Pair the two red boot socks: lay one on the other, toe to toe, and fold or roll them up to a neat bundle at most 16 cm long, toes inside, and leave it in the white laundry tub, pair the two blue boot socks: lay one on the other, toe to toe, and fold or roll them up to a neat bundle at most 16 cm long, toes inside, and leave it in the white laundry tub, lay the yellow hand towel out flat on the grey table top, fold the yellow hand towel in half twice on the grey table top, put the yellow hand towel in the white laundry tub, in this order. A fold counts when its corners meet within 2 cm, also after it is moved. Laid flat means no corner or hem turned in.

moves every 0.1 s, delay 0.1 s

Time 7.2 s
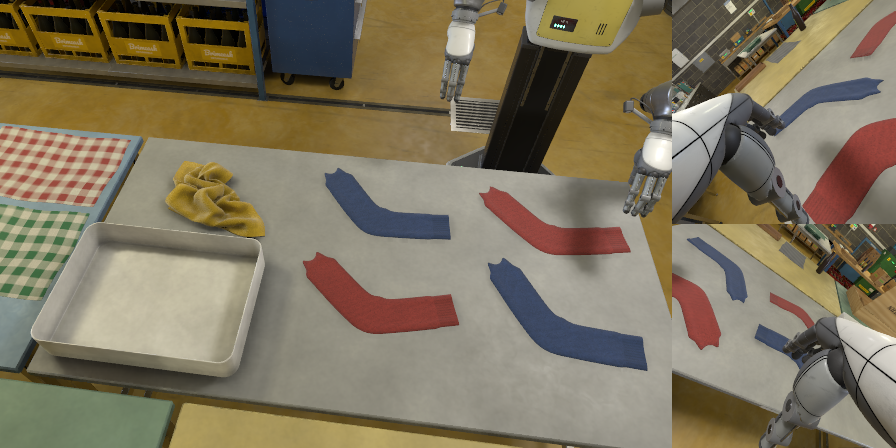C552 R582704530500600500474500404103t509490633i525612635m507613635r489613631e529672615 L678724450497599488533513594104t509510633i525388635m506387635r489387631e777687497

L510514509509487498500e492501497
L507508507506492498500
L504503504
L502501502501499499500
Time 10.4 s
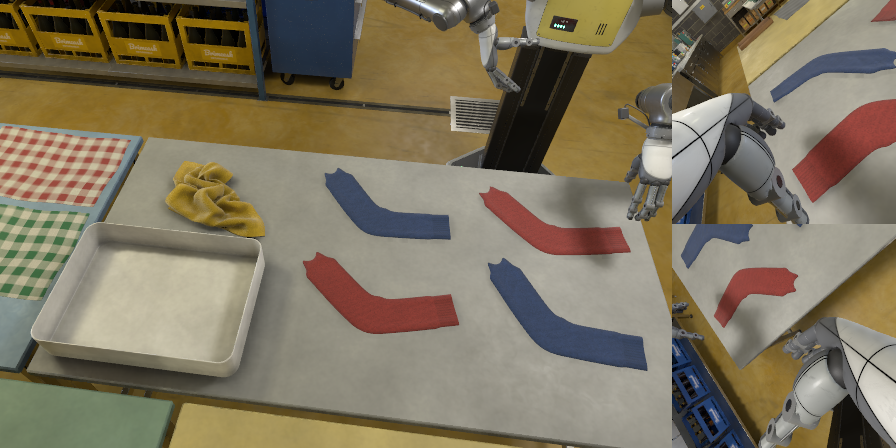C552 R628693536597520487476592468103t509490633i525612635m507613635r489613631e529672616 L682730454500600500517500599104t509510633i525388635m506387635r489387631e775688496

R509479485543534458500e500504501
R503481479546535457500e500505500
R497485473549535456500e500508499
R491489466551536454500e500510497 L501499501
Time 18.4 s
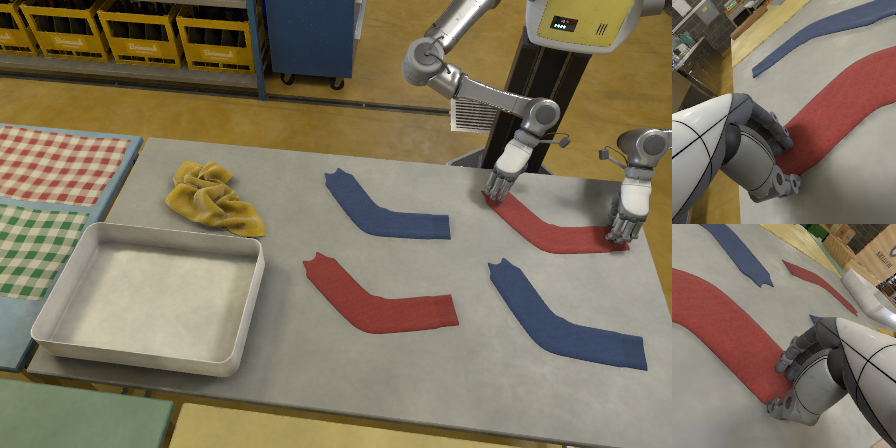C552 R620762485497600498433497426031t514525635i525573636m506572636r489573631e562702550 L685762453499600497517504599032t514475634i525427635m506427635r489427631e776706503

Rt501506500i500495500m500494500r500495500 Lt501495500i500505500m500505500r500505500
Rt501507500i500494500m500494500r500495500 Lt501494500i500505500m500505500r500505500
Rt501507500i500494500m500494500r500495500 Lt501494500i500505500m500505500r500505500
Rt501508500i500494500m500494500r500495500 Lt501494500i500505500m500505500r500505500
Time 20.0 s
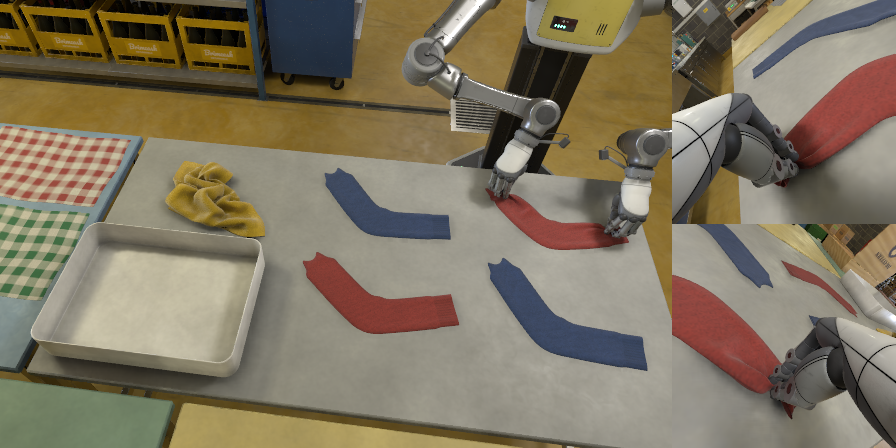C552 R620762485497600497433496426000t517541635i526552635m507553636r489552632e562702550 L684762453499600496517504599000t517460635i525447635m507446636r489448632e776706503

Rt505539480m499488493 Lt505460481i493520490
Rt505539480i494481490 Lt505460481
Rt505538481 Lt505460481
Rt505538481i494480490 Lt505460481
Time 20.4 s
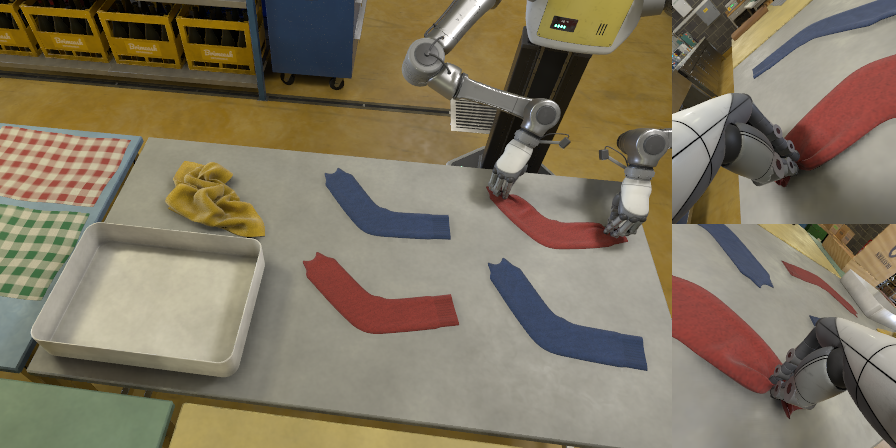C552 R620762485497600497433496426000t517542635i526553635m505552635r489551632e562702550 L685762453499600496517504599000t517459635i526447635m509446636r489448632e776706503

Rt505538481 Lt505460481
Rt505538481 Lt505460481
R499496501t505537481 L500496501t505460481
R499487500t505537481 L499487500t505460481
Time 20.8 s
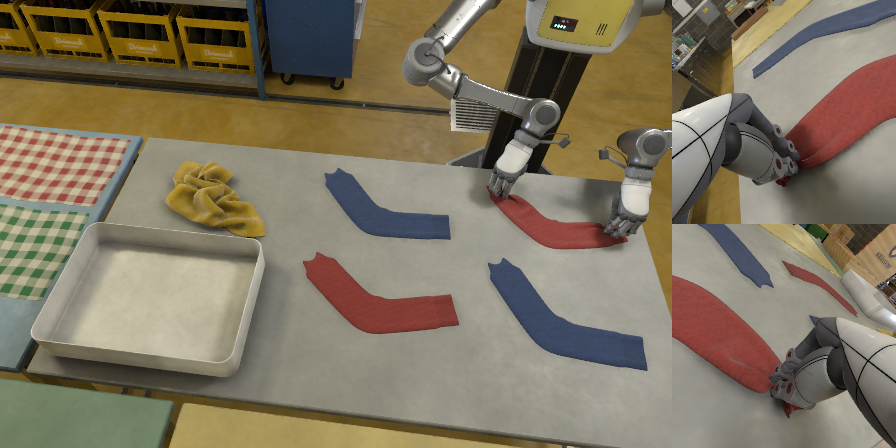C552 R620762485497600497433496426000t517542635i525553635m505552635r489551632e562702550 L685762453499600496517504599000t517459636i526447635m509445636r489448632e776706503

R498473497t505537481e497485496 L498474498t505460480m496513493
R498461496499500500500t505537481e495478495 L498462496499500501500t505460480
R496454494498500500500t505537481e495474494 L497453494498500502500t505461480
R495450491496500501500t505537481e496473494 L495449491497500502500t505461480
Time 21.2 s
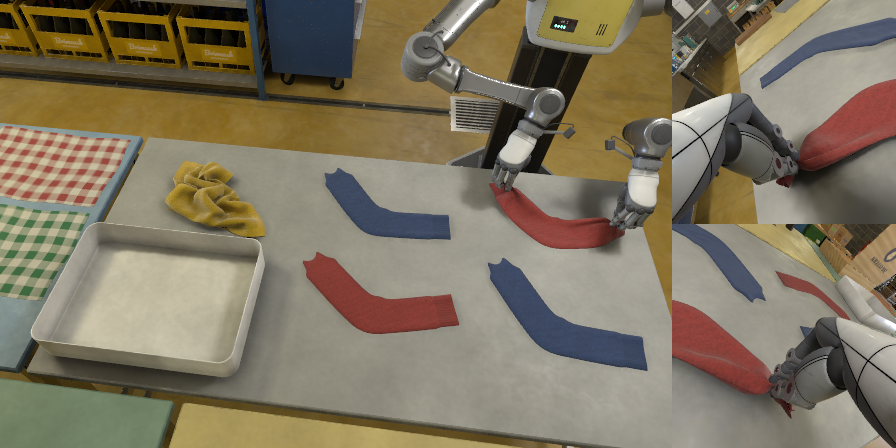C552 R619750483497600497433496426000t517542635i525553635m505552635r489551632e560696549 L684751451498600495516505599000t517459635i526447636m508446636r489448632e776701501

R494447489495500502500t505537481e497472494 L494447489496500502500t505461480
R493447488495500503500t505537481e498472494 L494446488495500502500t505461480
R495454490496500502500t505537481e500475494 L494454490496500502500t505461480
R496465493497500502500t505537481 L495465492497500501500t505461480
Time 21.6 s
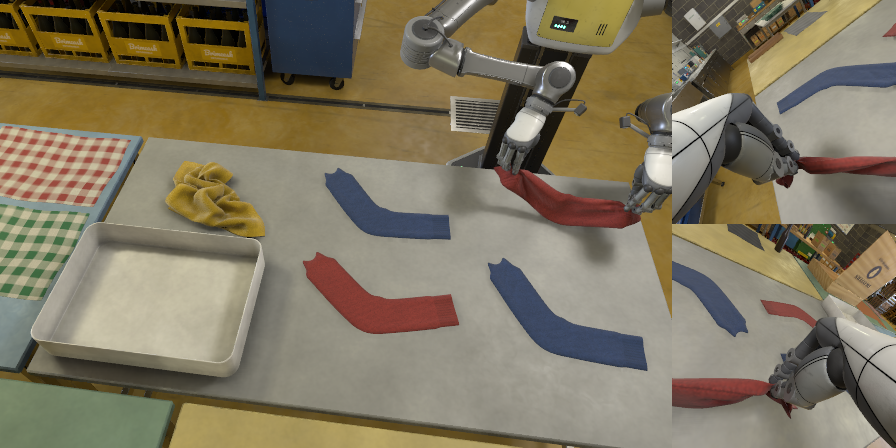C552 R616729478494599490433489427000t517542635i525553635m505552635r489551632e558684546 L681728446495599489516511598000t517458635i526447636m508446636r489448632e776691497

R498480497t505537481 L498480496498500501500t505461480
R499491499t505537481 L499491499t505461480
Rt505537481 Lt505461480
Rt505537481 Lt505461480
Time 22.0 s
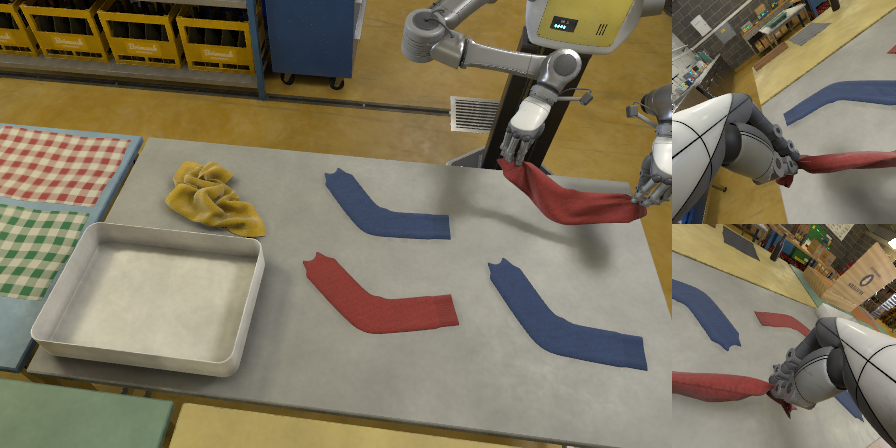C552 R615721476493599488433487427000t517542635i525553635m505552635r489551632e558679545 L680721444493599487516513598000t517458635i526446636m508446636r489448632e775686496

Rt505537481 Lt505461480
Rt505537481 Lt505461480
Rt505537481 Lt505461480
R500500501t505537481 Lt505461480
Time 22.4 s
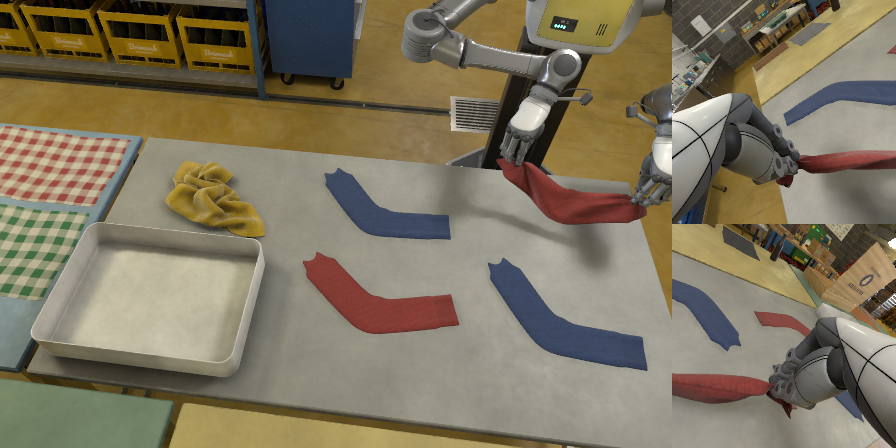C552 R615721476493599488433487427000t517542635i525553635m505552635r489551632e558679545 L680721444493599487516514598000t517458635i526446636m508446636r489448632e775686496

Rt505537481 Lt505461480
Rt505537481 Lt505461480
Rt505537481 Lt505461480
Rt505537481 Lt505461480
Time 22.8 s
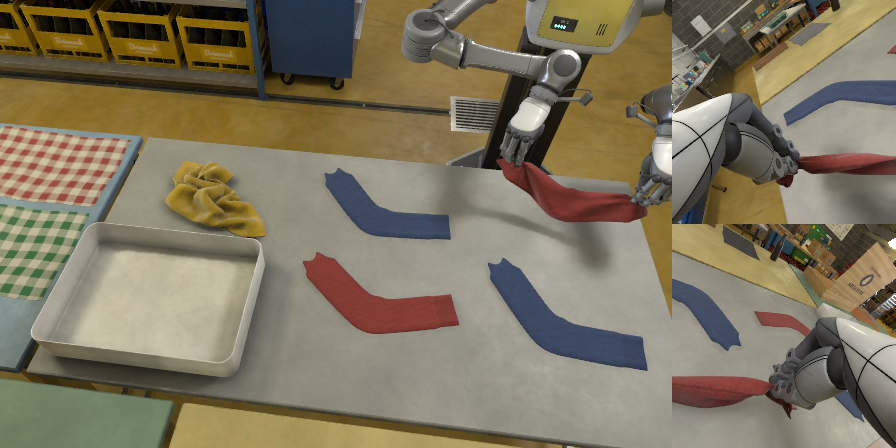C552 R615721476493599488433487427000t517542635i525553635m505552635r489551632e558679545 L680721444494599487516513598000t517458635i526446636m508446636r489448632e775686496

Rt505537481 Lt505461480
Rt505537481 Lt505461480
Rt505537481 Lt505461480
Rt505537481 Lt505461480
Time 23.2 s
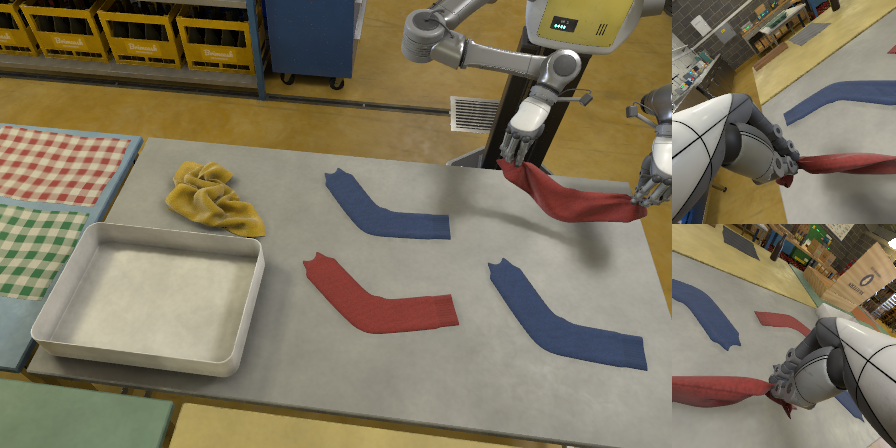C552 R615721476493599488433487427000t517542635i525553635m505552635r489551632e558679545 L680721444493599487516513598000t517458635i526446636m508446636r489448632e775686496

Rt505537481 Lt505461480
Rt505537481 Lt505461480
Rt505537481 Lt505461480
Rt505537481 Lt505461480
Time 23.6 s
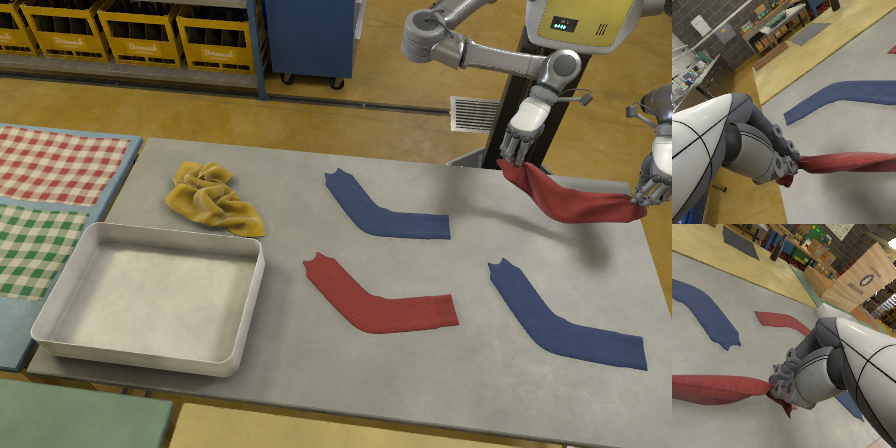C552 R615721476493599488433487427000t517542635i525553635m505552635r489551632e558679545 L680721444493599487516513598000t517458635i526446636m508446636r489448632e775686496

Rt505537481 Lt505461480
Rt505537481 Lt505461480
Rt505537481 Lt505461480
Rt505537481 Lt505461480
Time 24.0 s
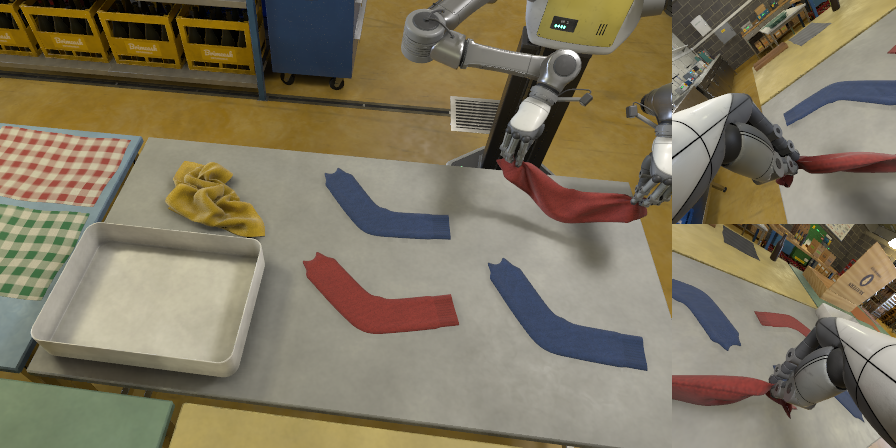C552 R615721476493599488433487427000t517542635i525553635m505552635r489551632e558679545 L680721444493599487516513598000t517458635i526446636m508446636r489448632e775686496

Rt505537481 Lt505461480
Rt505537481 Lt505461480 B501498501
Rt505537481 Lt505461480 B505493503
Rt505537481 Lt505461480 B510486506
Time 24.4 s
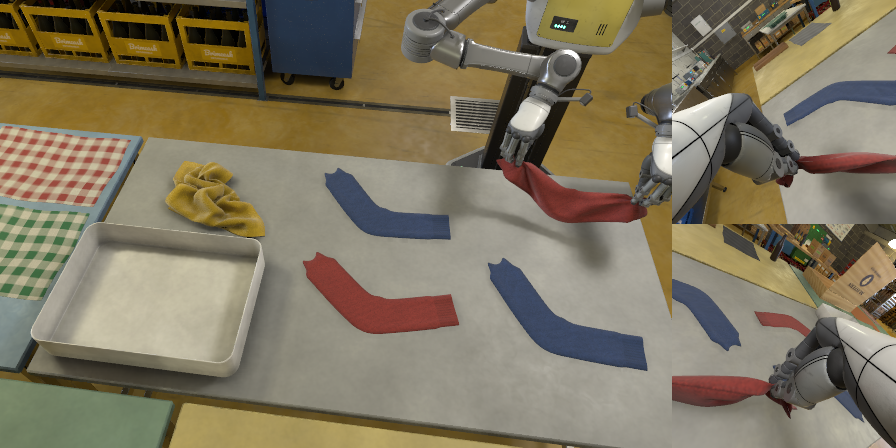C552 R615721476493599488433486427000t517542635i525553635m505552635r489551632e558679545 L680721444493599487516514598000t517458635i526446636m508446636r489448632e774686496

Rt505537481 Lt505461480 B515478509
R497501500t505537481 Lt505461480 B520471512
Rt505537481 Lt505461480 B525465515
Rt505537481 Lt505461480 B530459517
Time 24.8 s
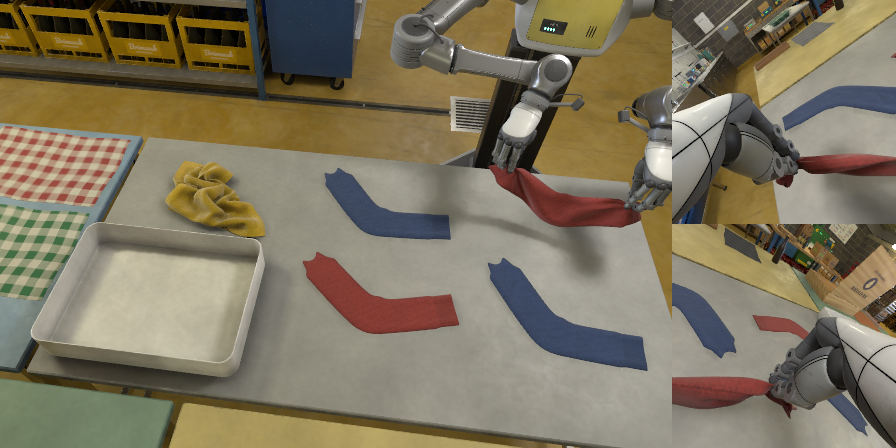C552 R608722469493599488436487425000t517542635i525553635m505552635r489551632e550679539 L674721440494599487513514598000t517458635i526446636m508446636r489448632e767686494

Rt505537481 Lt505461480 B533454519
Rt505537481 Lt505461480 B536450521
Rt505537481 Lt505461480 B539446523
Rt505537481 Lt505461480 B541444524
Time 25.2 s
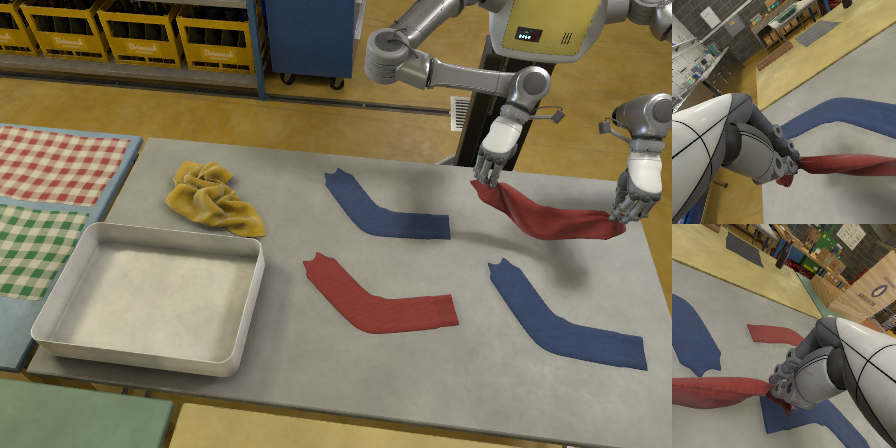C552 R594721456494599488440487421000t517542635i525553635m505552635r489551632e533679523 L661721430495599487507514599000t517458635i526447636m508446636r489448632e753686491

Rt505537481 Lt505461480 B541443524
Rt505537481 Lt505461480 B541442524
Rt505537481 Lt505461480 B541443524
Rt505537481 Lt505461480 B540445523
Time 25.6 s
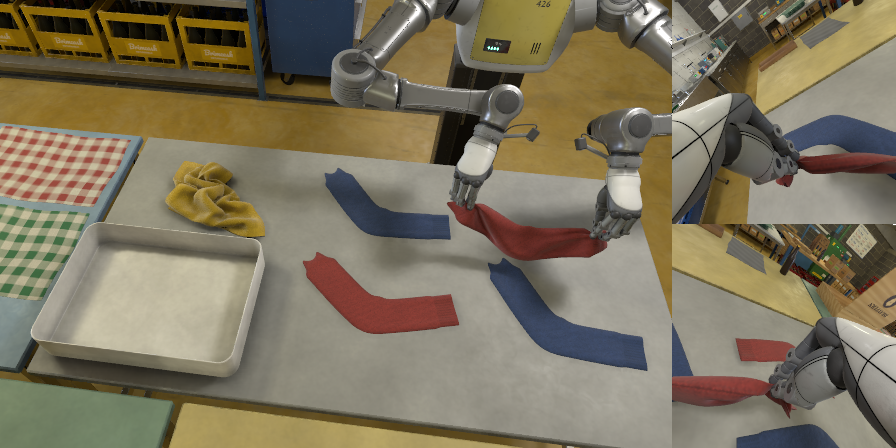C552 R577722439495599487446487417000t517543635i525553635m505552635r489551632e513679501 L647721418496599487500513599000t517458635i526447636m508446636r489448632e734686485

Rt505537481 Lt505461480 B538448522
Rt505537481 Lt505461480 B535451520
Rt505537481 Lt505461480 B531456519
Rt505537481 Lt505461480 B527462516
